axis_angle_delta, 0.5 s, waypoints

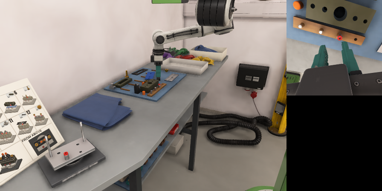R 689 -274 967, 0 1 -100, 46 -89 -1, 31. Base. Camera 139 822 1397, 47 -77 -42, -86 -51 -3

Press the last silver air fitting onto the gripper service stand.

position: 0.0 -1.5 -1.4; rotation: -0.46 0.09 -0.88 1.1
base: 0.0 0.0 0.0
